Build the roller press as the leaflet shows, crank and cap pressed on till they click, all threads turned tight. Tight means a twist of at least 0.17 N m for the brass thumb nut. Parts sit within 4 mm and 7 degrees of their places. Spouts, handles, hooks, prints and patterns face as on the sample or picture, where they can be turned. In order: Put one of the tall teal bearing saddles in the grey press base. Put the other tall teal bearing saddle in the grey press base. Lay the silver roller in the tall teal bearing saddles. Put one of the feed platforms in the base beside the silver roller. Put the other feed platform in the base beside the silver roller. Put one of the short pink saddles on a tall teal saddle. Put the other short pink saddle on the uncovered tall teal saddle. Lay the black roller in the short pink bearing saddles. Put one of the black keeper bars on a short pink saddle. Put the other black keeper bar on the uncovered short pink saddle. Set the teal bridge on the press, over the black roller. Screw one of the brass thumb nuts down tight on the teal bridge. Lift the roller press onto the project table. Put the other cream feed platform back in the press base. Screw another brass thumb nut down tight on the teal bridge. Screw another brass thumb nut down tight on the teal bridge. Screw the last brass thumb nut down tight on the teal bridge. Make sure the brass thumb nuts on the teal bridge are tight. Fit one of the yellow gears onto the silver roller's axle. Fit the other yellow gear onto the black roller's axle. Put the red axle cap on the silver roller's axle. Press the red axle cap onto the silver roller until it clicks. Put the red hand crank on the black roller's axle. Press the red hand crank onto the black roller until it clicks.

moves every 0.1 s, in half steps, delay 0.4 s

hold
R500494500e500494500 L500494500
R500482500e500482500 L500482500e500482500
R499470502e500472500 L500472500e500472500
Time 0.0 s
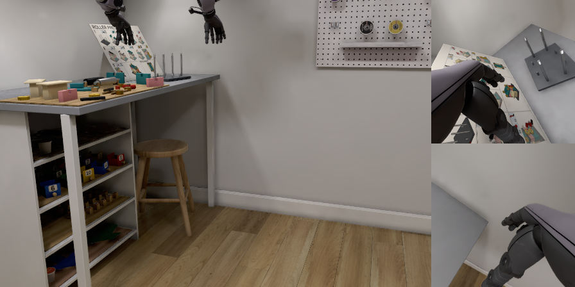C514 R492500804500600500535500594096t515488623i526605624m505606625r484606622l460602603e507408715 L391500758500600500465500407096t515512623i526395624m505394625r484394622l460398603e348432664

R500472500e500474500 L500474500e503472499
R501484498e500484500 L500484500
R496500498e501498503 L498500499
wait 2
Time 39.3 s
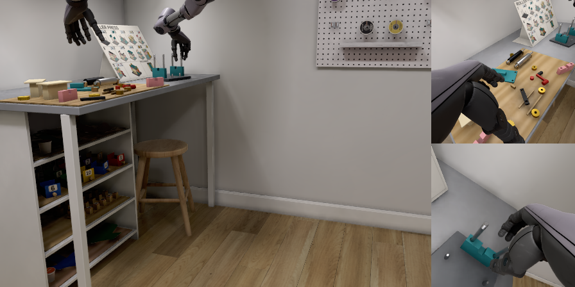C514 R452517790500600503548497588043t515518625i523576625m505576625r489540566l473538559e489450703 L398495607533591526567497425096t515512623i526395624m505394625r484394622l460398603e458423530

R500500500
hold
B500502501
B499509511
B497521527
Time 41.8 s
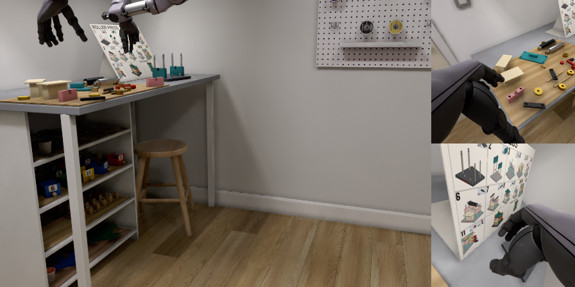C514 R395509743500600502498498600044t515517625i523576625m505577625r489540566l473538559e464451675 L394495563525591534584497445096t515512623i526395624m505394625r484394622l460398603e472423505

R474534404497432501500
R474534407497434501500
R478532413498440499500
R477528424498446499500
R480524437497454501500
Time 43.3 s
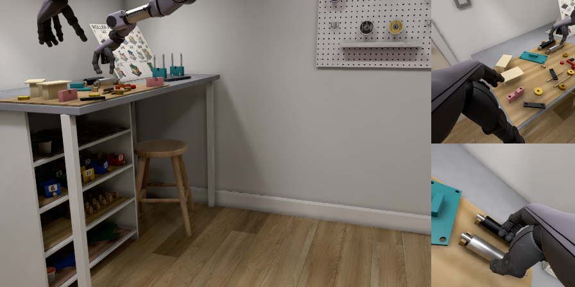C514 R383528694500600500407500537044t515517625i523576625m505577625r489540566l473538559e471454647 L394495563525591534584497445096t515512623i526395624m505394625r484394622l460398603e472423505

hold
R501500503
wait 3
R500516500
R500534500
R498540499
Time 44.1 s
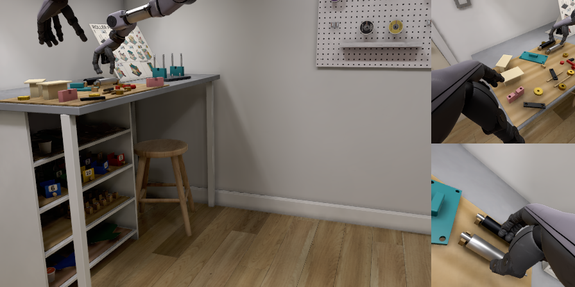C514 R383528694500600500407500536044t515517625i523576625m505577625r489540566l473538559e471454648 L394495563525591534584497445096t515512623i526395624m505394625r484394622l460398603e472423505

R498538499497500501500t500504500i500499500m500499500
R498530499t500507500i500496500m500495500
R499518502i500496500
R500508500t500505500i500496500m500495500
Rt500505500i500496500m500495500
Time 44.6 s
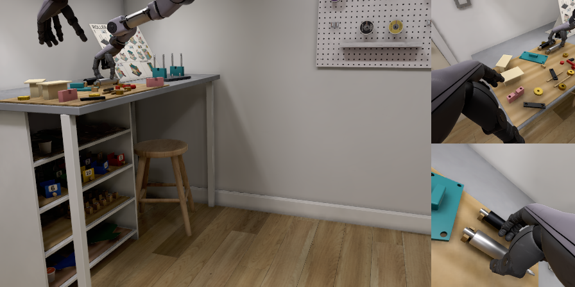C514 R382535694500600500407500536044t515517625i523576625m505577625r489540566l473538559e469454648 L394495563525591534584497445096t515512623i526395624m505394625r484394622l460398603e472423505

Rt500505500i500496500m500495500
R500500500t500502500i500496500m500495500
Rt500499500i500496500m500501500
Ri500496500m500501500
Rt501509498i500498500m500496499
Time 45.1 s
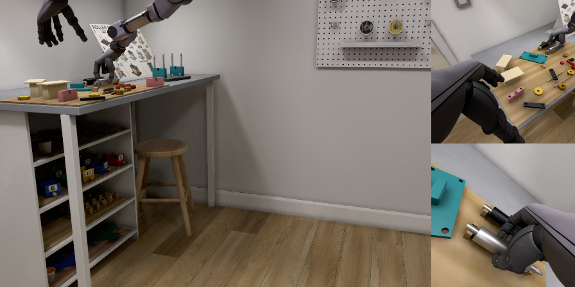C514 R382538694500600499407500536028t515526625i523570625m505569625r489540566l473538559e467455649 L394495563525591534584497445096t515512623i526395624m505394625r484394622l460398603e472423505

Rt502523494i499493498m500489497r500500498l500500498
R500498500t504533487i499487495m500485494r500500497
R500478500t504534486i499484494m500484493r500500497l500500497
R502454501500498500500i499483494m500483492r500500497
R514436498500488500500r500500497l500500498
R530432493500472500500m500482493l500500498
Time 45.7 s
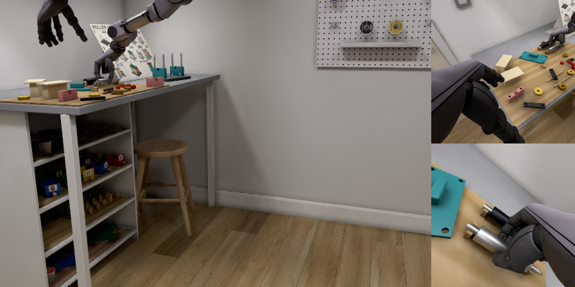C514 R382538694500600499407500536023t515528624i522567625m505567625r489541564l473538558e467455649 L394495563525591534584497445096t515512623i526395624m505394625r484394622l460398603e472423505

R555446487500452500500r500501497l500500498
R573464483500436500500
R581474480500428500500m500482492r500501497l500501498
R580476477498426499500
R580476477498426499500
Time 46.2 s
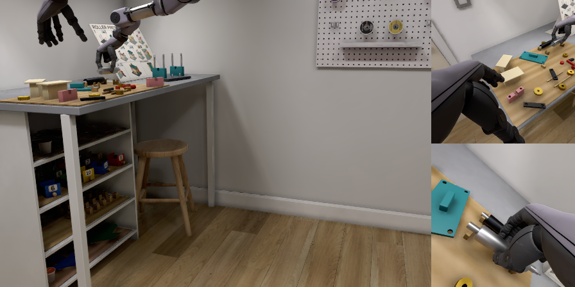C514 R387525693500600499403500522022t515529624i522567625m505567625r489541560l473538554e475454650 L394495563525591534584497445096t515512623i526395624m505394625r484394622l460398603e472423505

R579476479498428499500r500501499l500501499
R581476480498428499500
R583476481498426499500
R583476481498426499500
R579478479498428499500
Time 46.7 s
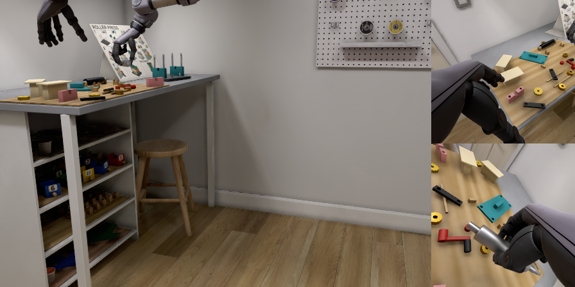C514 R408518687501600500409501459022t515529624i522567625m505567626r488542557l473539552e497445666 L394495563525591534584497445096t515512623i526395624m505394625r484394622l460398603e472423504

R582478478498426499500
R581478480498428499500
R583476481498428499500
R582476478499428497500
R576480482499432497500
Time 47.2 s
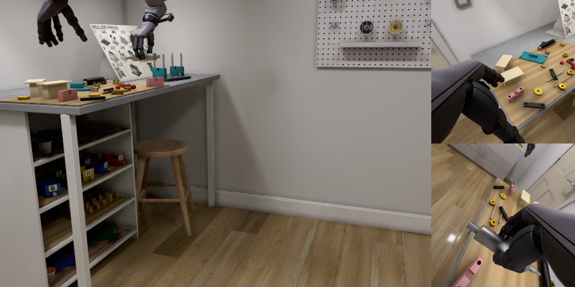C514 R430512682501600501455501411022t515529624i522567625m505567626r488543556l472539552e508434681 L394495563525591534584497445096t515512623i526395624m505394625r484394622l460398603e472423505

R567482482498440499500
R555486487499450497500
R546492489499462497500
R531498491500472500500
R522500495500482500500
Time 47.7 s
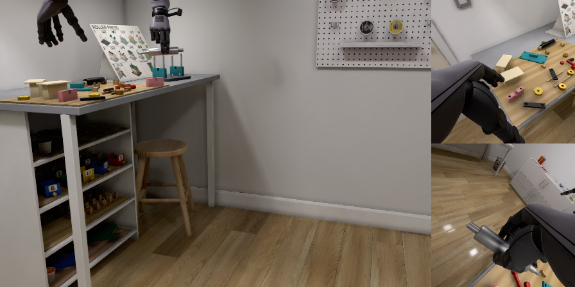C514 R451507676500600501517501402022t515529624i522567625m505567626r488543556l472539552e514427683 L394495563525591534584497445096t515512623i526395624m505394625r484394622l460398603e472423505

R510500498501492498500
hold
R500498500
hold
B500499500
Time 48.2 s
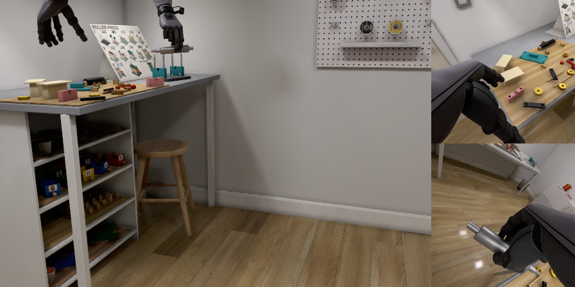C514 R460505674500600501544500410022t515529624i522567625m505567626r488543556l472539552e517428676 L394495563525591534584497445096t515512623i526395624m505394625r484394622l460398603e472423505

B500495503
B499487508
B498478514
B498469520
B498461526
B497453531
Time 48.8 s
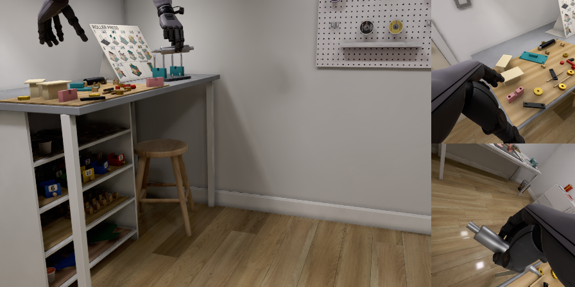C514 R460506675501600501544500410022t515529624i522567625m505567626r488543556l472539552e517428676 L395495564525591534584497446096t515512623i526395624m505394625r484394622l460398603e473423505

B497447535
B497440539
B497435542
B497432544
B497431545
